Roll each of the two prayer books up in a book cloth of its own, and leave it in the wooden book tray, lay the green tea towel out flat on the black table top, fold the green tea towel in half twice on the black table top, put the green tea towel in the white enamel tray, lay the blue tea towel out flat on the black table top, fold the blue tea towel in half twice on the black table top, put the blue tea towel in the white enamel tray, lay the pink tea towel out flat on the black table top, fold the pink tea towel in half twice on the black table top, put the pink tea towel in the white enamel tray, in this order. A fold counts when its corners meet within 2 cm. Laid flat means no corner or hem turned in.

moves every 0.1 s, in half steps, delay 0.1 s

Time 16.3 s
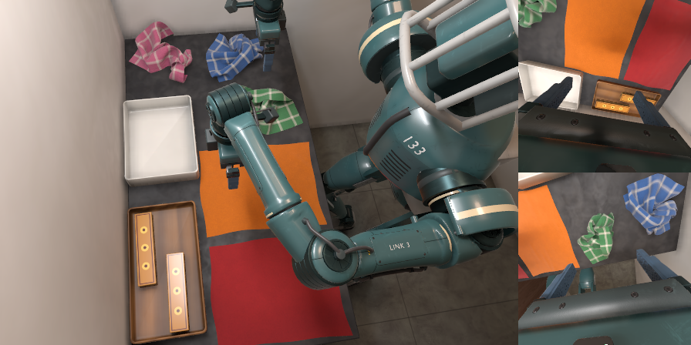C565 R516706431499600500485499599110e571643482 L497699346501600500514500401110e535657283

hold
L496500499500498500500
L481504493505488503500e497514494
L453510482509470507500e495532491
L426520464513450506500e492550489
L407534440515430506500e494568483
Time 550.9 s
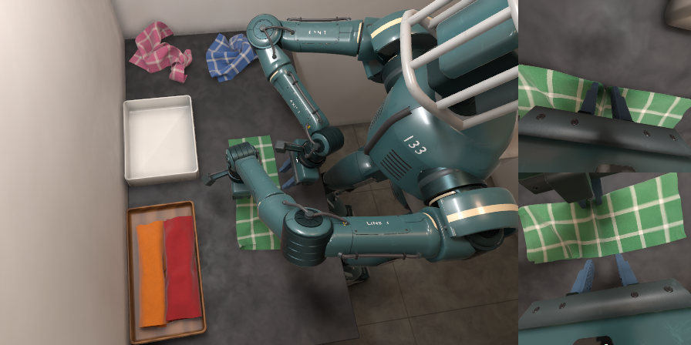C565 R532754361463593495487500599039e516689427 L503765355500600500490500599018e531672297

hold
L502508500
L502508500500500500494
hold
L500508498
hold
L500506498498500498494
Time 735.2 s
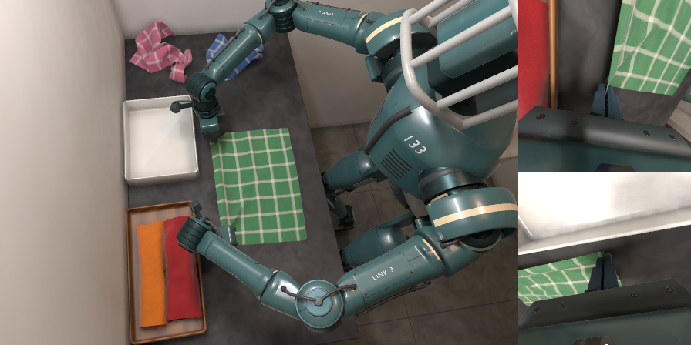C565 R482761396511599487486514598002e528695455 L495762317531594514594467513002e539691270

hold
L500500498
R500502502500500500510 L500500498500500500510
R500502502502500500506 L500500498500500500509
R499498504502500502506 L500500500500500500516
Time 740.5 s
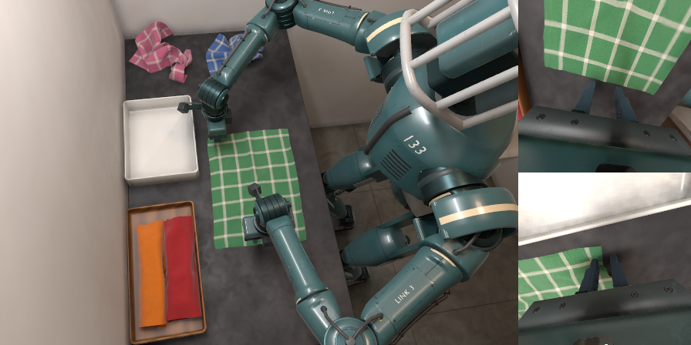C565 R484762399500600501485499599021e529693456 L519754319501600500599499515034e549681252

R500502498
hold
hold
R500500500
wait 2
R500502500
R500504502
R501506504
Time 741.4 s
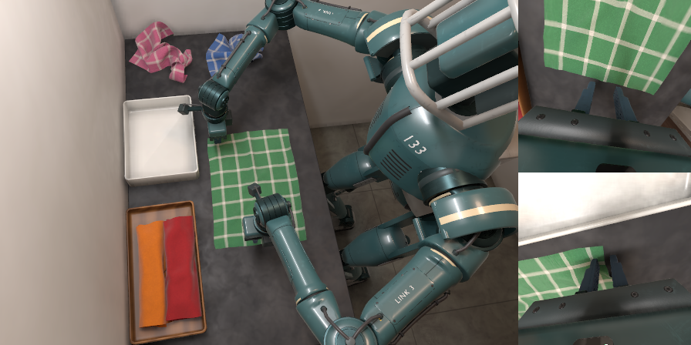C565 R484763398500600501485499599021e528693456 L519754319501600500599499515034e549681252

R499504504
hold
R500502502
hold
hold
hold
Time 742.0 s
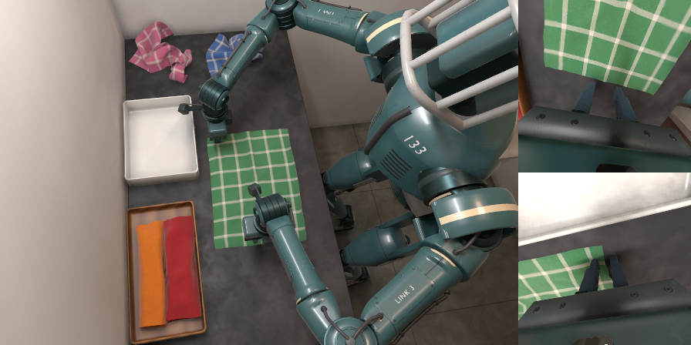C565 R484764399500600501485499599021e529694456 L519754319501600500599499515034e549681252

hold
R500504500
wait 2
R500504502
R501506504
R499504506502500500500
R499504508
R499506508
R499506508
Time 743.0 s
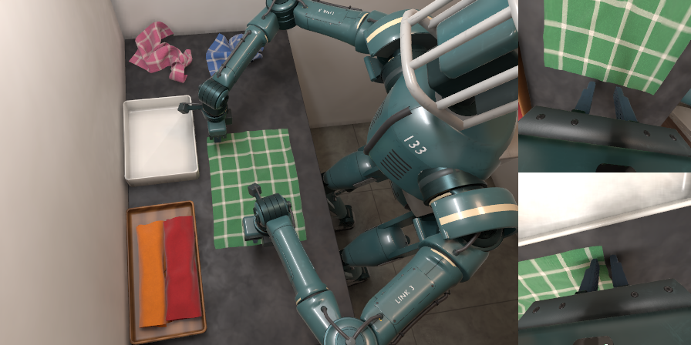C565 R484764400500600501485499599021e529693457 L519754319501600500599499515034e549681252

hold
hold
hold
R500498502500502500500
R502490502500506500500
R500482500500510500503
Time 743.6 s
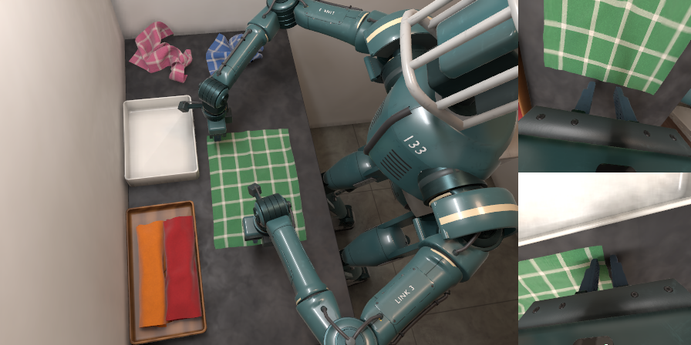C565 R484763401500600501487499599021e530693458 L519754319501600500599499515034e549681252

R500478500500510500500
R502482500498512498500
R502488502498514498500
R502494502500516500500
R504496499500516500500
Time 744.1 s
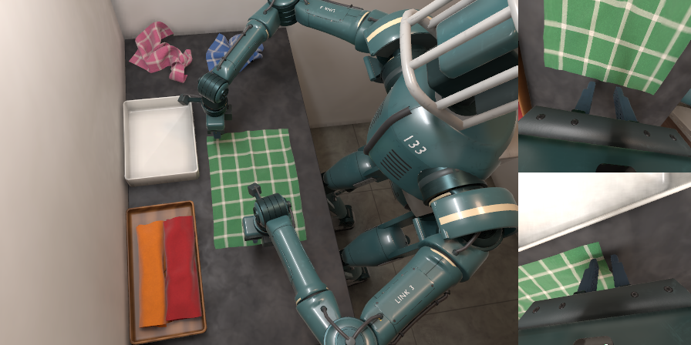C565 R485759401500600500501500600024e530692459 L519754319501600500599499515034e549681252

R508498499500518500500 L500502502
R510500499500522500503
R512502500500524500500 L500502500
R514500502500526500503 L500502500
R516500502500530500500 L500504502
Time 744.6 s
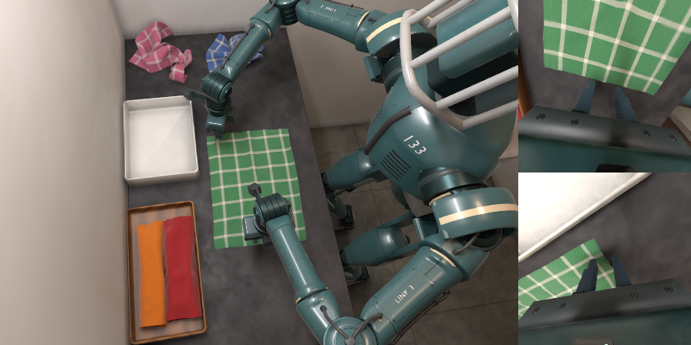C565 R488759401500600500523500597028e531693460 L519755319501600500599499515034e549681252

R516500500500532500500 L500504502
R518500500500532500500 L500504502498502502500
R518500500500532500500 L500504502
R520500501500534500500e508496511 L500504502
R522500501500534500503 L500506500
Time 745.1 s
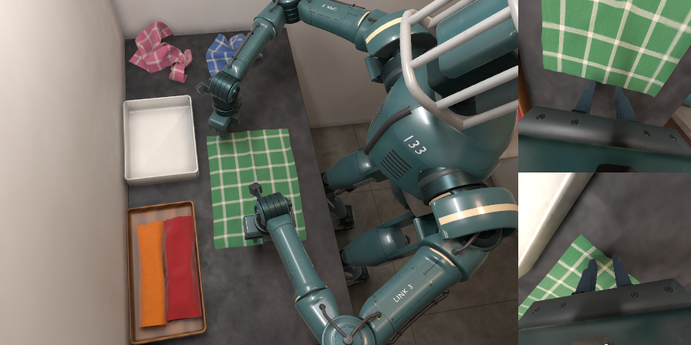C565 R493759401500600500552500585028e533693463 L519756319500600499599500514034e548682253

R522498499500534500500 L500506502
R522500499500536500500 L500504502
R522500501500536500500 L500504502500502500500
R522500501500536500500 L500504502
R522500499500534500500 L500506502
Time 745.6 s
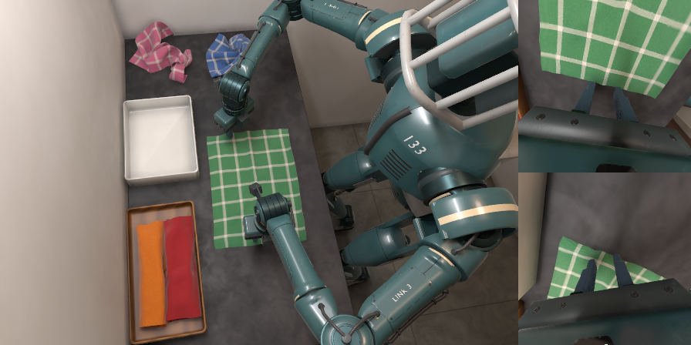C565 R498758401500600500575500566031e536694465 L520757320500600499599500513034e548683253

R522500499500534498503 L500506502
R520500501500532498500 L500504502
R520500501500532500500 L498504502500502500500
R520500499500530500500
R518500500502528500500 L500504502
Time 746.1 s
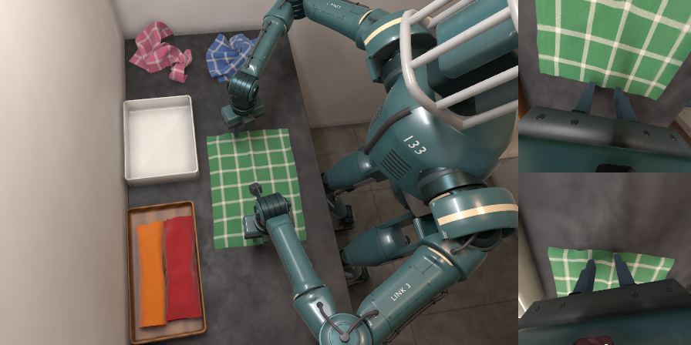C565 R505758401501600500593500538034e538695467 L519758320500600499599500512034e548683254

R516500500502524500500e503494506
R514500500500522500500 L500504502
R512500500500520500500
R512500500500518500500 L500504500500502500500
R510500501500514500500
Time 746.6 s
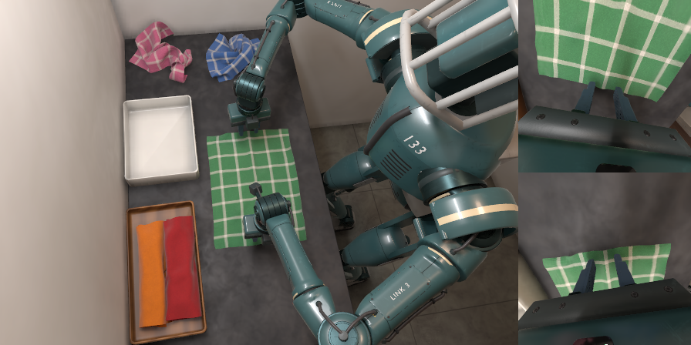C565 R508758401500600500598500519034e539694469 L519759321500600500599500511034e548684254

R508500499500510500500
R504500499500506500500
hold
hold
R500504500 L502504502
R498508500 L502508502
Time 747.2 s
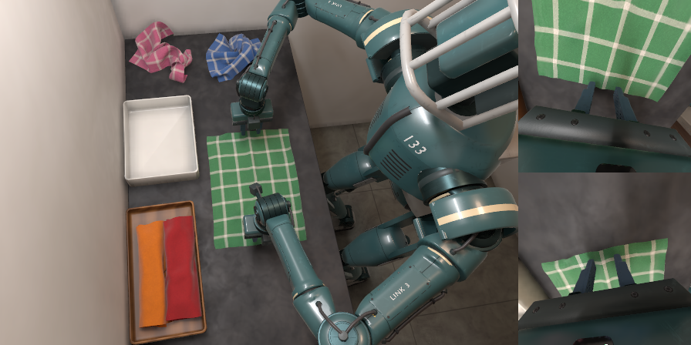C565 R509759401500600500599500515034e540694469 L520760321500600500599500512034e548684254

R498510498 L502512502
R498512498 L500516500
R498514500 L502516500
R500512500 L502514502
R500510500 L500512502
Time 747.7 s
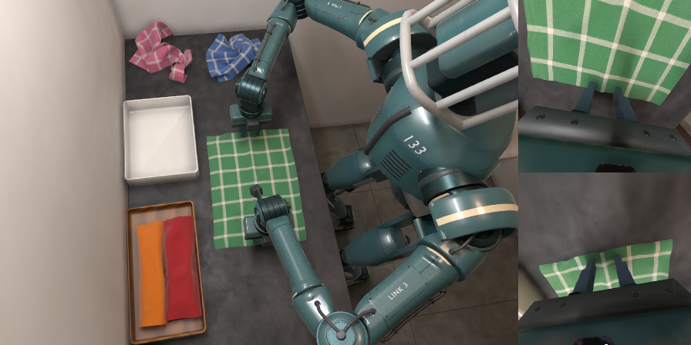C565 R508762401500600500599500515034e539696468 L520763321500600499599500511034e547686254

R498508500 L500510500
hold
hold
hold
R500502500 L500502500
R500504500 L500504500
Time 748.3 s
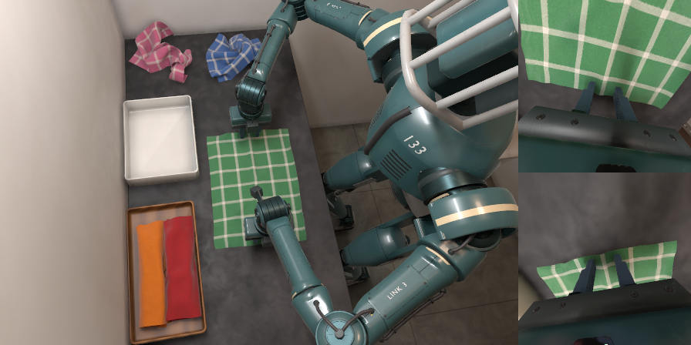C565 R508763401500600500599500515034e539696468 L520765321500600500599500511034e547687255

R500508500 L500506500
R500508500 L500508500
R502508500 L500508500
R502508500500500500503 L500510500
R502508500500500500503
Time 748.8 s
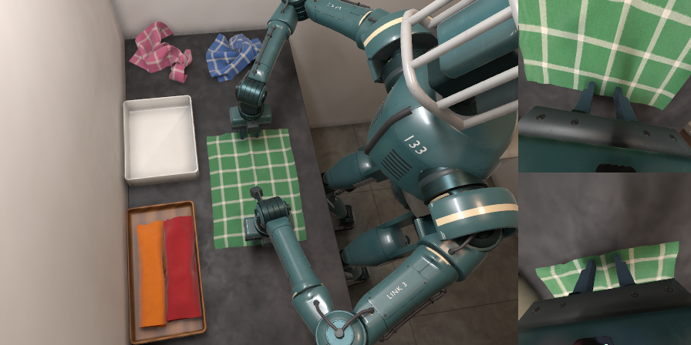C565 R508764401500600500599500515036e539697468 L520765321500600500599500511035e547687255

hold
R500508500500500498497
hold
hold
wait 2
R500508500500500498497 L500508500500500500497
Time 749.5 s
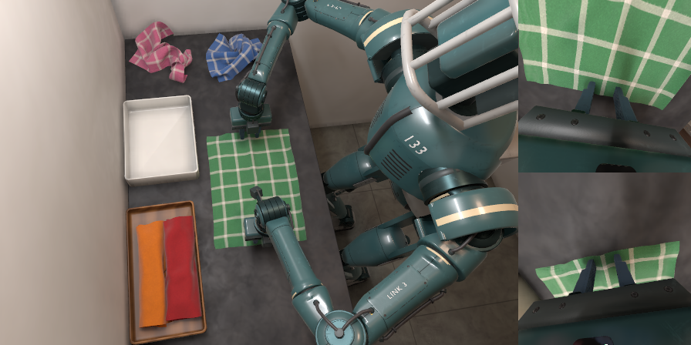C565 R508764401500600500599500515033e539697468 L520765321500600500599500511034e547687255

hold
R502508502 L498506500
hold
R502508502500500500496 L500506500500500502495
hold
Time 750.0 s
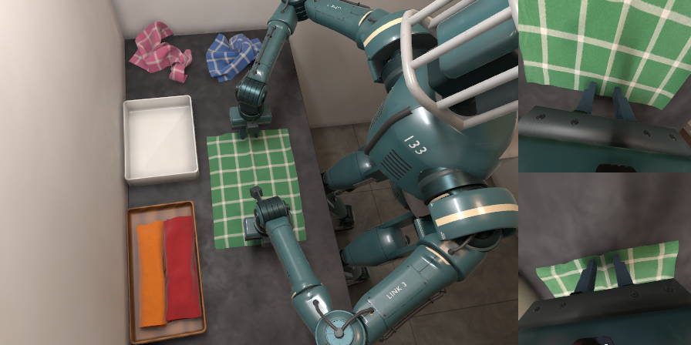C565 R508764401499600500599501515027e540697468 L520765321500600500599500511027e547687255

hold
hold
R500508502502500498495 L500508498500500500495
hold
hold
L498506498
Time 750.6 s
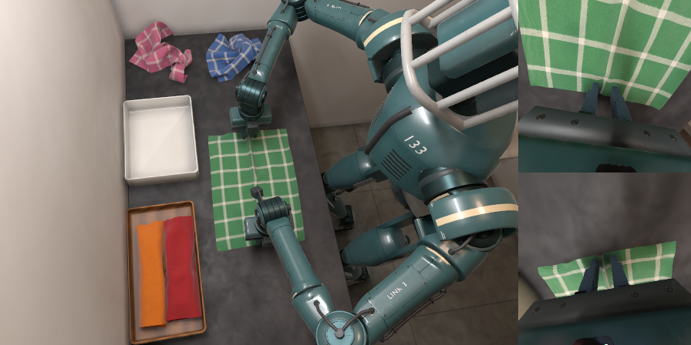C565 R508764401500600500599500515022e539697468 L520765321500600500599500511022e547688255

R502508502500500498495 L498506498500498500495
hold
L500508498
hold
R502508500500500500495 L500508498498500500495
hold
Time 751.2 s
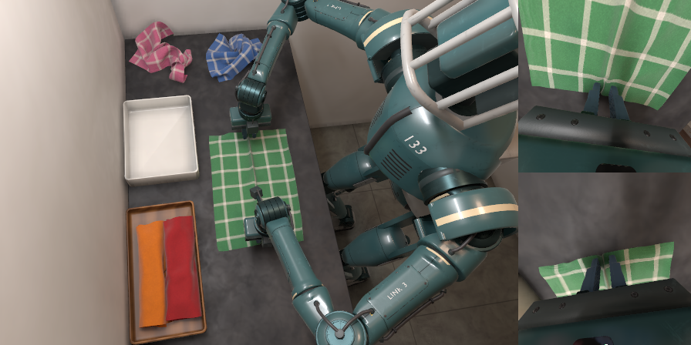C565 R508764401500600500599500515013e539697468 L520765321500600500599500512013e547688255

L500506500
L500506500500500500500
R502508502500500498494 L500508498500500500493
R502508502500500498494 L500508498500500500493
hold
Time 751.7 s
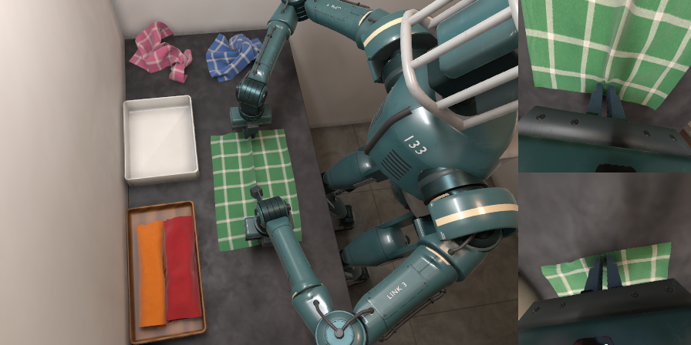C565 R508764401500600500599500515005e539697468 L520765321499600500599501512005e547687255

L502506500
hold
L500508500
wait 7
L502506500
hold
hold
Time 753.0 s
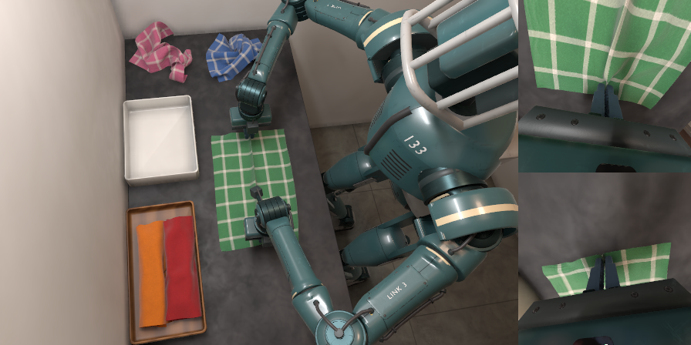C565 R508764401500600500599500515005e539697468 L520765321500600500599500512004e547688255

L500508498
hold
hold
hold
hold
L500506498
hold
hold
L500508500
hold
hold
hold
hold
L500506498
hold
hold
L500508498
hold
hold
hold
hold
hold
L500506498
hold
hold
L500508498
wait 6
L500506498
hold
hold
L500508498
hold
hold
hold
hold
R502506502 L500504498
R500502502 L500500498
R500498502 L500498500
R500496502500500500495 L500494500500500500495
R500494500 L500492500
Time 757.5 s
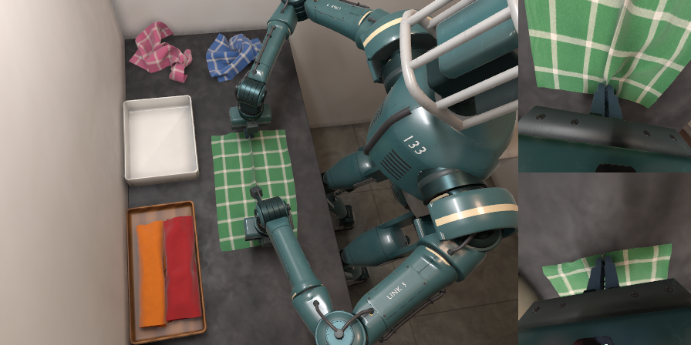C565 R508763401500600500599500515002e540697468 L520765321500600500599500512003e547687255

R500492500 L500492498
R500490500 L502490500
R502486502502500498500 L504486499
R504480501 L504482499500500498500
R504476501500500498500 L506478499501500496500
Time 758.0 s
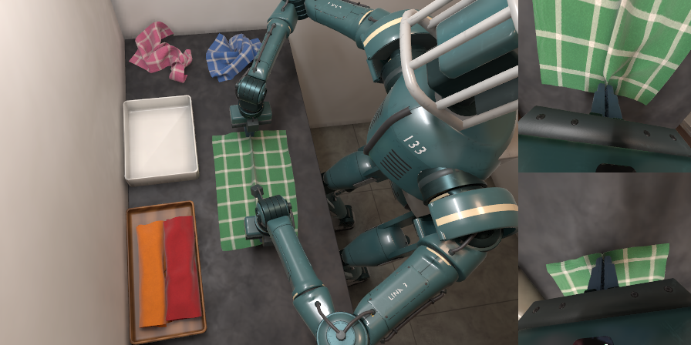C565 R509760401501600500599499515002e539695468 L521761321500600500599500512003e548686254

R506474501499502496500 L508472501501500496500
R508472503501502494500 L508470501499498494500
R508468503501500494500 L508468501499498494500
R506464503501500494500 L510466501501500494500
R508464503501500494500 L512464500501500494500
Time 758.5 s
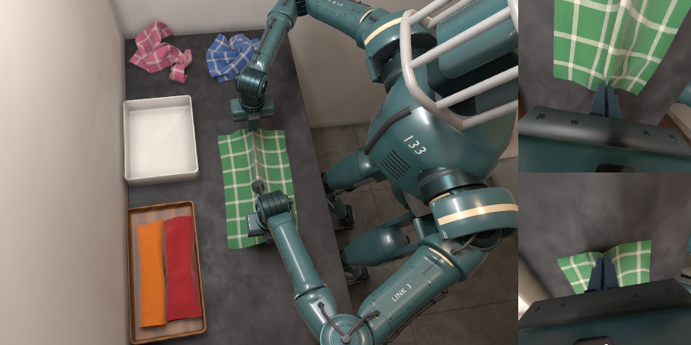C565 R511751402506600500599494515002e539692469 L523753321505600501599495512003e548682253

R510464503501500494500 L514462500501498492500
R510462503503500494500 L512462502501498492500
R510462503503500492500 L512464502501500494500
R510464501501500494500 L512464500501500494500
R510466501501500494500 L512464500499498494500
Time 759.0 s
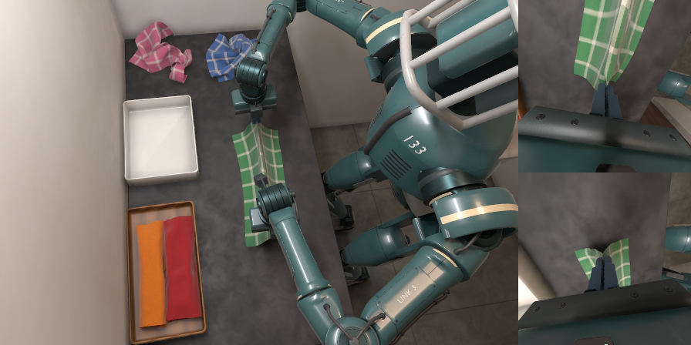C565 R513742402511599502598489515002e538689469 L526744322511599502599489513003e549678252

R508468503501500494500 L512468500499498494500
R508470503501500494500 L510472501501500494500
R508474503501500494500 L508474501501500494500
R506478501501500496500 L508476501
R504482501501500496500 L506482501499498496500
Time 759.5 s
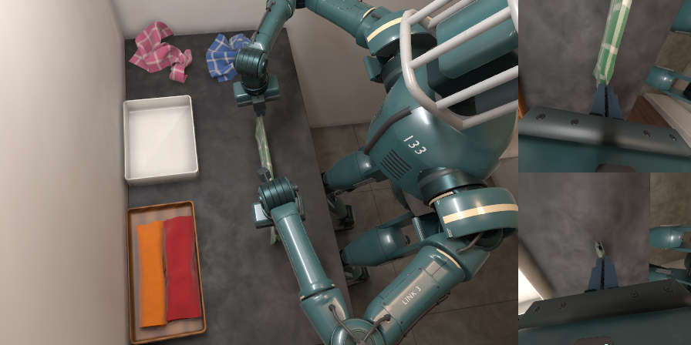C565 R516733403517599503597483515002e538687469 L529735322516599502598484514003e549674251

R504486501 L504486499
hold
L502498500
R500500500
hold
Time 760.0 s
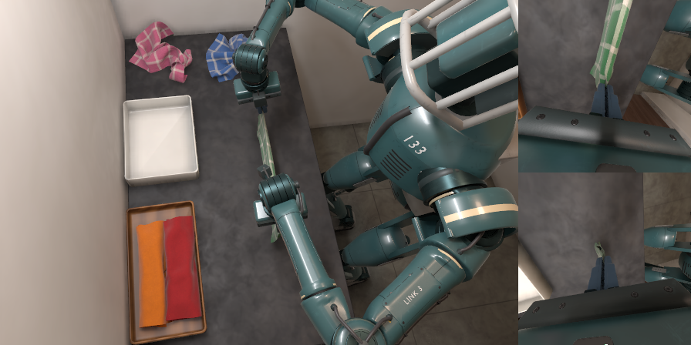C565 R516732403518598503597482515002e537686469 L530733322517598502597483515003e549674251

hold
hold
hold
hold
hold
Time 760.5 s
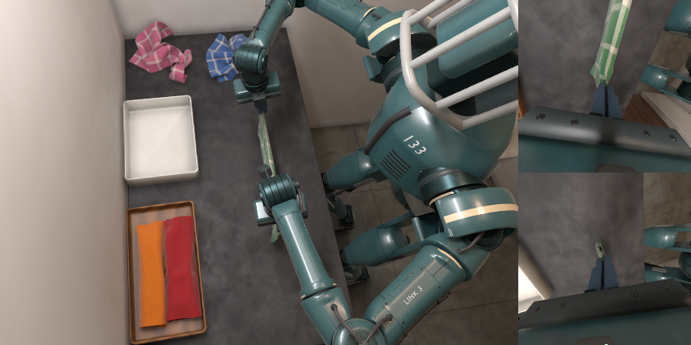C565 R516732403518598503597482515002e537686469 L530733322517598502597483515003e549674251

hold
hold
hold
hold
hold
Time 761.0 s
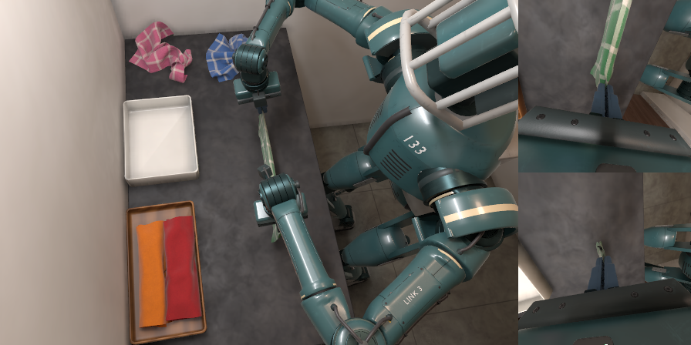C565 R516732403518598503597482515002e537686469 L530733322517598502597483515003e549674251

hold
R521500503501500494500e505494507 L520500501501500494500
R545500506503500490500 L543502506502500488500
R564500509502502486500 L564502509502500486500e505500495
R578502511501500480500 L576502512502500482500
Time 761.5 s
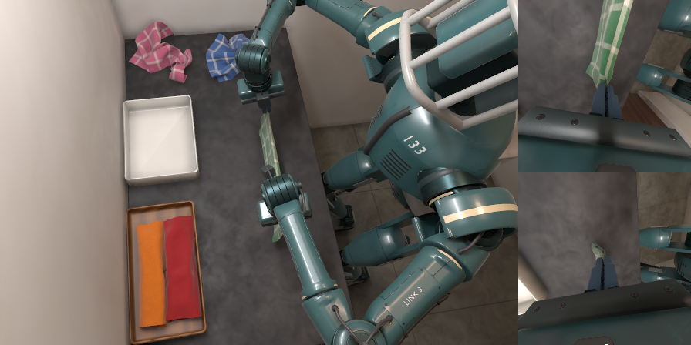C565 R525732404524597504596476514002e539685471 L538733323524597504596476514003e550674250

R587500514503500477500 L586502512503500477500
R593500514505500477500 L593502514505500475500
R593500514503500475500 L593502514505500477500
R591500514503500475500 L589504514505500477500
R582500511503500477500 L582504511503500477500
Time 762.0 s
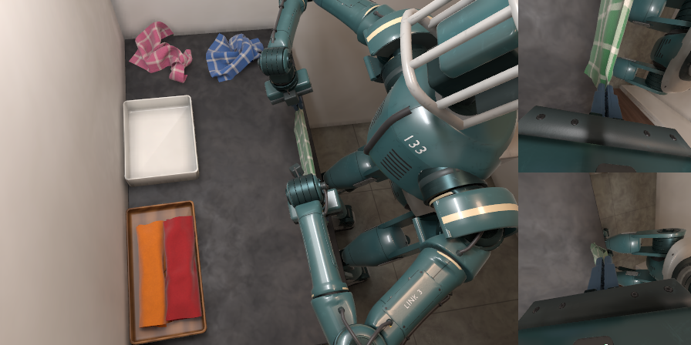C565 R547732408542591506590458513002e546686476 L560733327542591507590458513003e551679249

R572502510503500479500 L570504511503500479500e500512500
R554502509502500484500 L554502509504500483500e500512502
R535502505502500488500 L535504505502500486500e500514502
R518506502503500490500 L518508502501500490500
R508514501501500492500 L508516501501502494500
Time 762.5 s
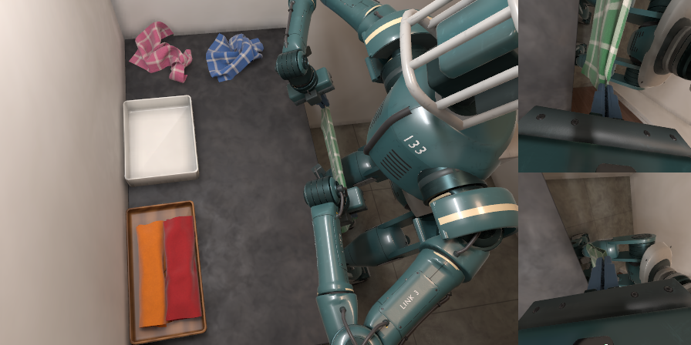C565 R562733410555583508582444512002e549688478 L575734329556583509582444512003e551683249

R504522501 L504522499501500496500
R502530502501500496500 L502530500499500494500
R502536500501500496500 L502536500
R502538500501500496500 L502538500501500496500
R502538502 L502538500
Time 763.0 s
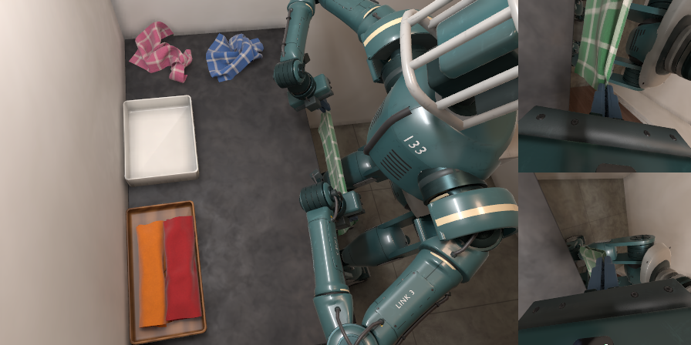C565 R563740410559580509579440511002e549692477 L576742329559580509579440512003e552688250

R502538500500500498500 L502536500500500498500
R502534500 L500532500500500498500
R500528500500500498500 L500530500
R496522501 L496524499
R492520499 L492520499
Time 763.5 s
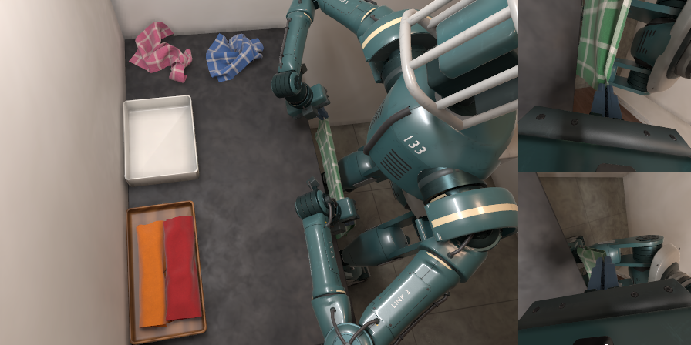C565 R563749410561579509578438511002e549695476 L576751329561579510578438512003e552693250

R486518498500500502500 L486516498
R482516498e491500495 L481516496
R475516497500500502500e489500493 L475516495498500502500
R471514496501500504500e489502491 L473514496
R469512496 L471512496501500504500
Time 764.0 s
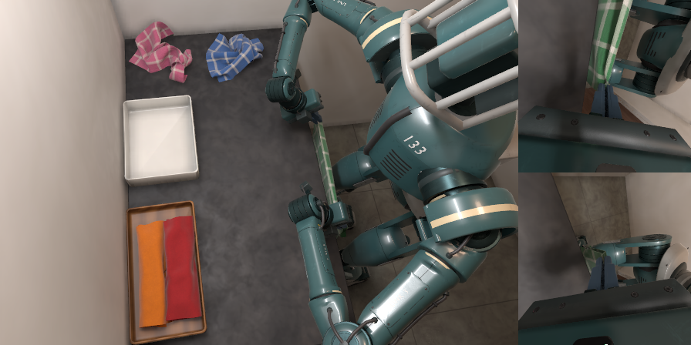C565 R558754409560579509579439511002e546696474 L571756328560579509578439512003e552694251

R469512496498500502500 L469512494
R471510496498500502500 L469510494498500502500
R471508496 L471508496
R473508498500500502500 L473506496500500502500
R475506497 L475504495500500502500
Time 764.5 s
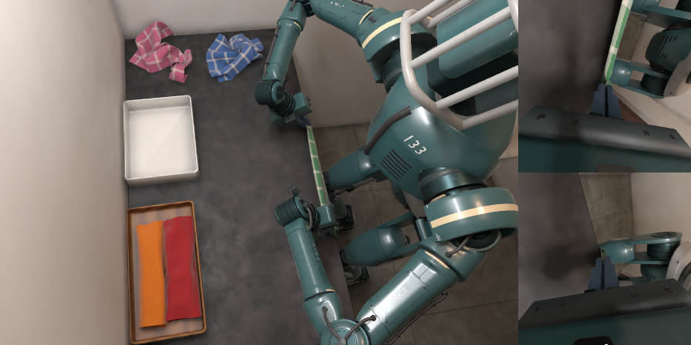C565 R550757408559581508580441512002e544697472 L563758327559581509580441512003e551694252

R475504497501500504500 L477504495
R475504497 L475504497498500502500
R475504495 L475504497
R475504495 L475502495500502502500
R475502497500500502500 L475502495
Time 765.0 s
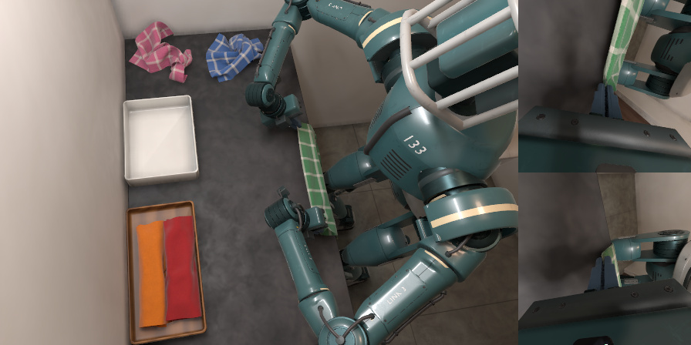C565 R543758407557582508581442512002e541698469 L556759326557582509581442512003e550694253

R473502498 L475502495500500502500
R473504498500500502500 L475502495
R473504496500500502500 L473502496498500502500
R473502496 L471502496498500502500
R473502498500498502500 L473502496
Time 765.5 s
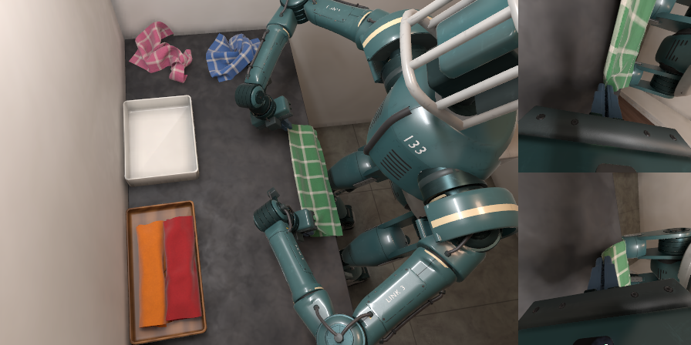C565 R536759406556582508582443511002e539699466 L549760325556583508582444512003e549694255

R471502498 L473504496500500502500
R469504496500500502500 L471504496e493494507
R469504496499500504500 L469502494500500502500e491488507
R469502496 L467502494e491494509
R465502495 L465502495498500502500
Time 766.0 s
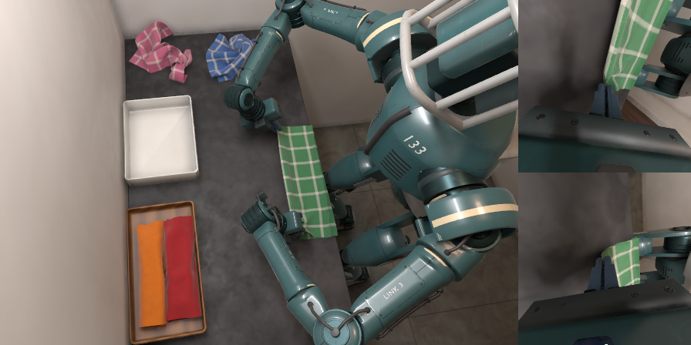C565 R528759405554584508583445512002e536699463 L541761324554583509583445512003e547692257

R461504495500500502500 L463502493
R457504494 L457502494500500502500
R453502494500500502500 L453502494500500502500
R449502493e478494473 L450504491
R447504493501500504500 L448504491498500502500
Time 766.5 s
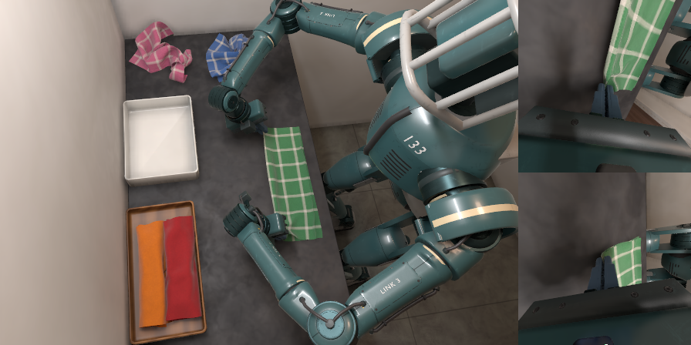C565 R517760403553584507583446512002e531699457 L530761322553584509583446512003e544692261

R449504493 L451504493
R453504494 L453502492
R457502496500500502500 L456502492500500502500
R461502495 L461502493
R467502496 L471500496
